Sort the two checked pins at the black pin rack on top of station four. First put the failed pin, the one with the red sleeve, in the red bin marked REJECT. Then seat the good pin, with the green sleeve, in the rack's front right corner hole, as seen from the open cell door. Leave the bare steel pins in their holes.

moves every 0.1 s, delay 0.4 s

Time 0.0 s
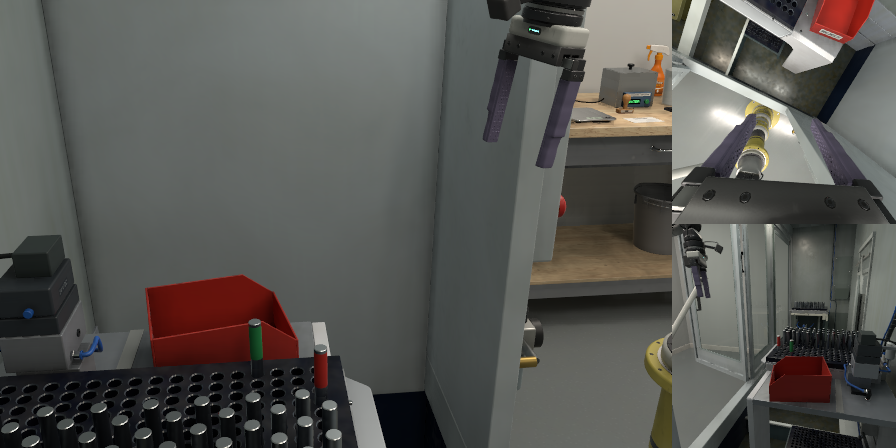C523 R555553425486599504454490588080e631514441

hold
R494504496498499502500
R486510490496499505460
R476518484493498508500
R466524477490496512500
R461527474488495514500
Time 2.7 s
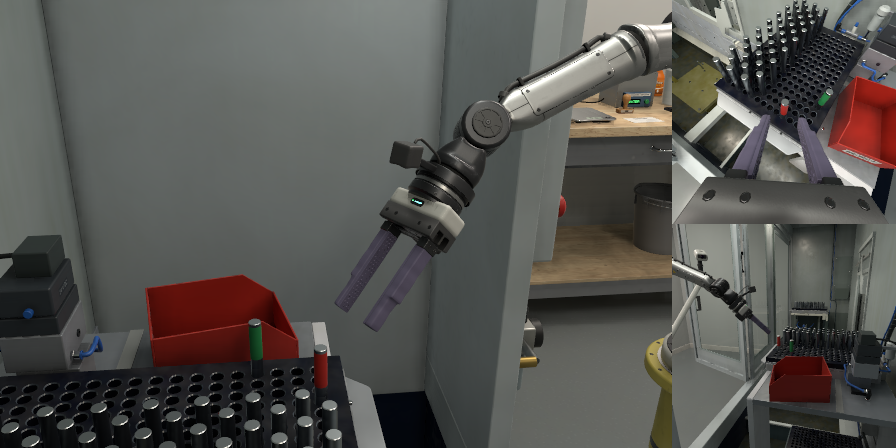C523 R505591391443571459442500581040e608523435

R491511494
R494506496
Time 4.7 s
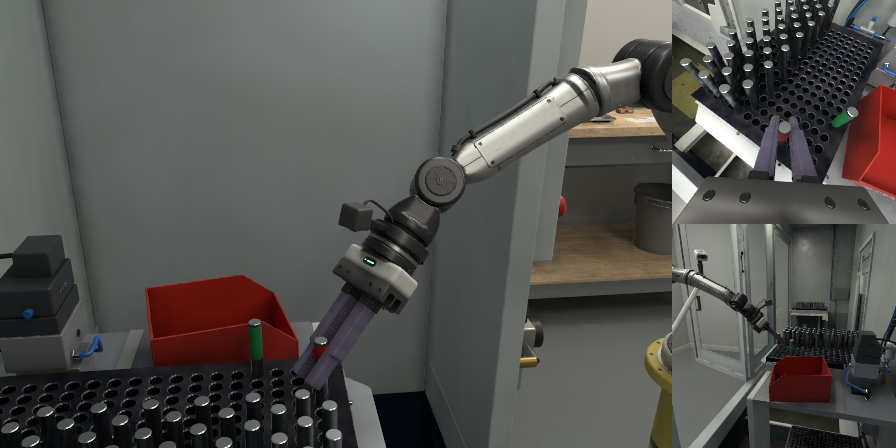C523 R494601383443570458441500581013e595531429

R469500540500508500500
R469502541500509500500
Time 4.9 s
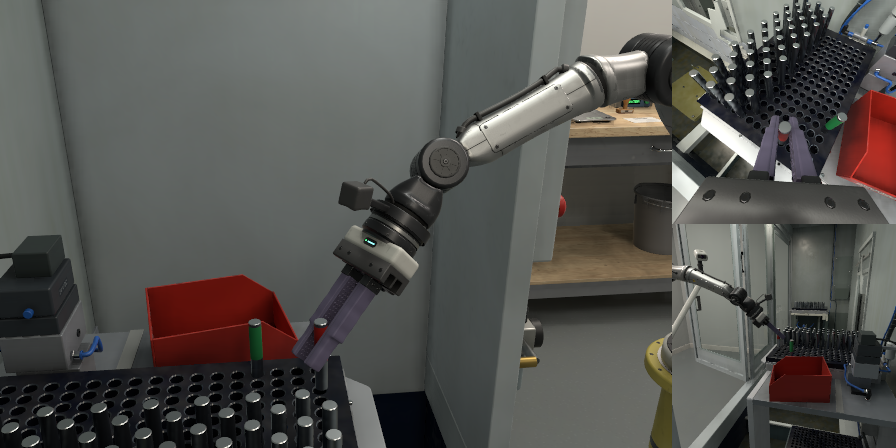C523 R493595384442570459443500582013e596529430

R469504541500509500500
R470504540500509500500
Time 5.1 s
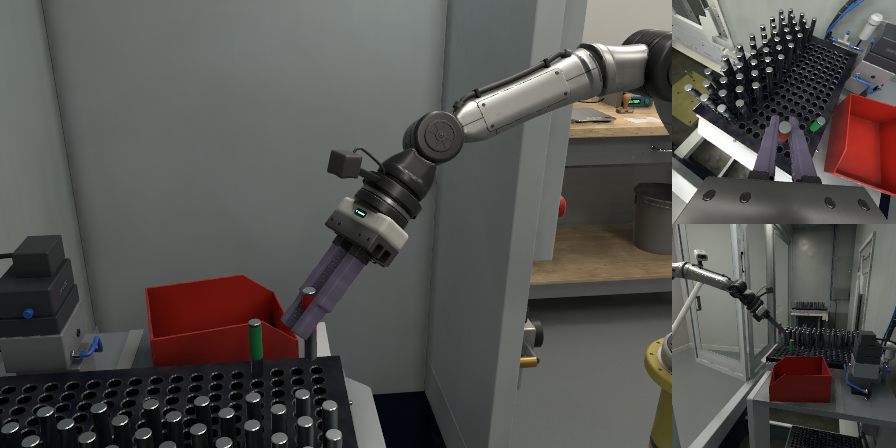C523 R489590389440571463448500586013e596529431

R471503539500509501500
R473503536500508501500
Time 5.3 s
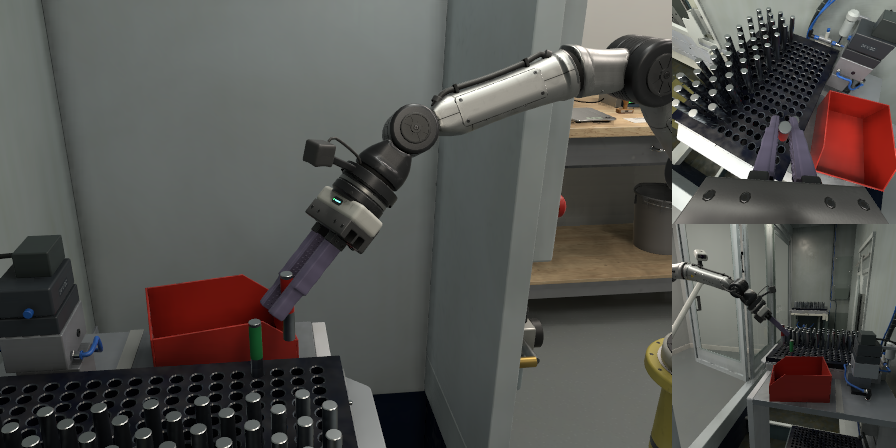C523 R482590398438571466453501588013e592531434

R479502527500506500500
R487502518500504500500
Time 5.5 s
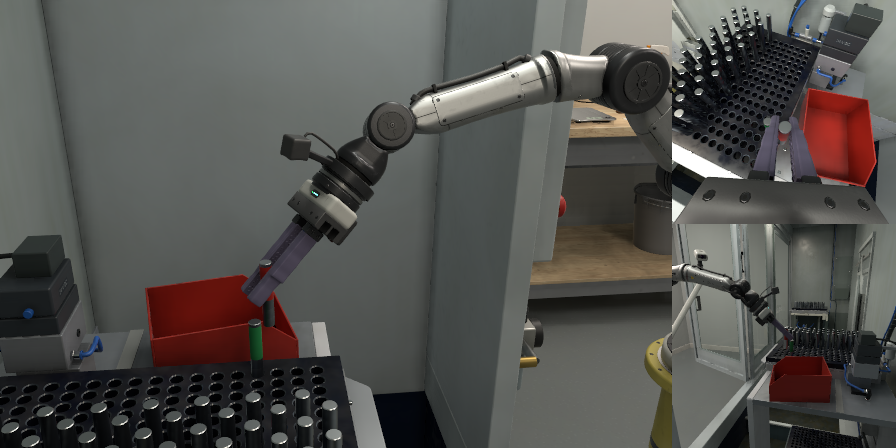C523 R476590407436571471459501591013e587534436

R494500509
hold
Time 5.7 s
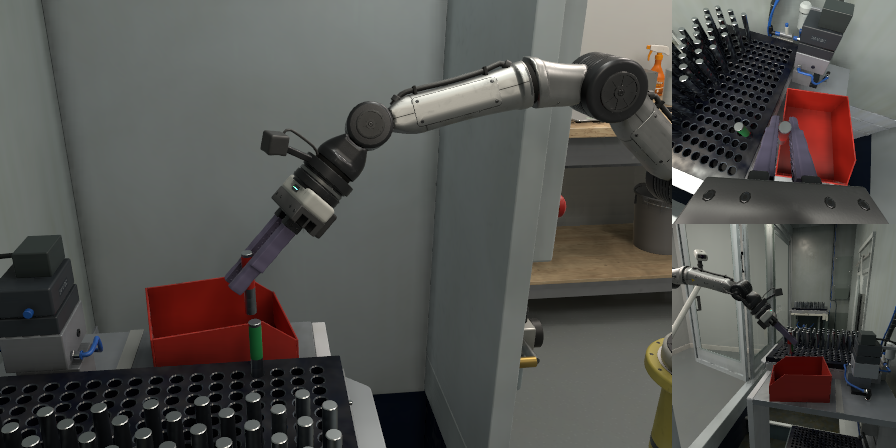C523 R469591416434571475466501594013e583537438

hold
hold
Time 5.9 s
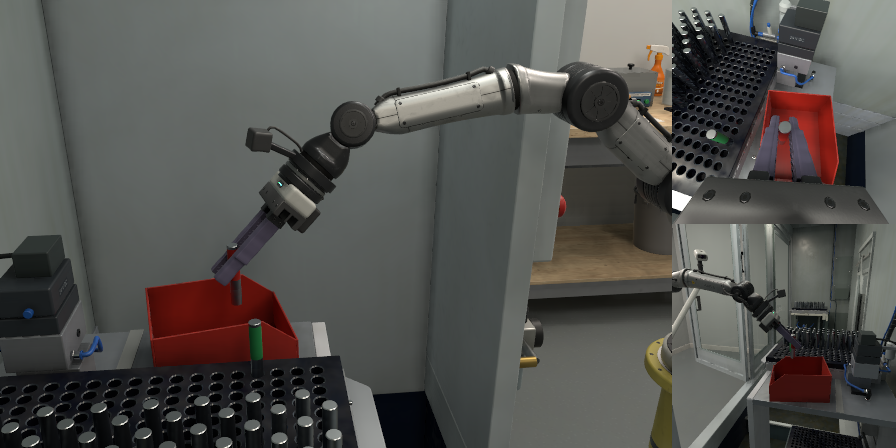C523 R465592423433571478470501595013e579540441

R500511500
R500523500
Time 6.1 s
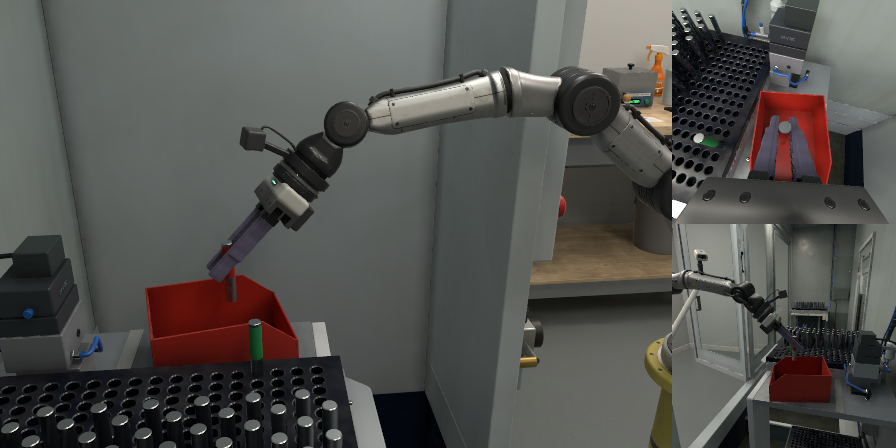C523 R463592425432571479472501596013e578541441

R500535500
R500540500
